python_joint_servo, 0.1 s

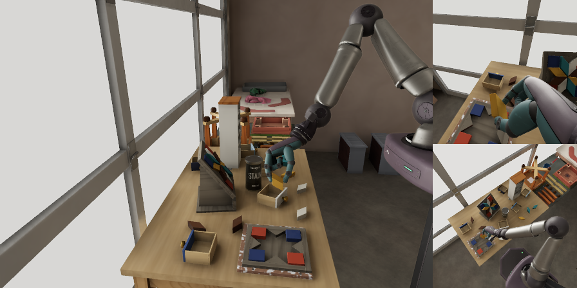R joints 57 47 51 126 -16 -14 11, 500 37 206, 10 56 -82, 98 -18 0, 16, tips 15 25 124, 15 66 125, 7 45 63, -10 43 56, -22 42 51. Torso joints 807. Base. Camera 625 861 628, 6 -93 -35, -100 -5 -4
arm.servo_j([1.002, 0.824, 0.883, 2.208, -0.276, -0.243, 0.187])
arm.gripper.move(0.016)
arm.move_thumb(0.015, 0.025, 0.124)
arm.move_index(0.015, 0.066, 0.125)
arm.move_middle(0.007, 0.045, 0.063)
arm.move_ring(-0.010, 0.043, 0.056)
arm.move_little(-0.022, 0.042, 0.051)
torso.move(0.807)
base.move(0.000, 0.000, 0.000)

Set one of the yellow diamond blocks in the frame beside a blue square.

arm.servo_j([1.008, 0.827, 0.886, 2.206, -0.280, -0.240, 0.187])
arm.gripper.move(0.001)
arm.move_thumb(0.016, 0.037, 0.121)
arm.move_index(0.017, 0.053, 0.122)
arm.move_ring(-0.011, 0.044, 0.055)
arm.move_little(-0.021, 0.041, 0.052)
base.move(-0.010, 0.027, 0.000)
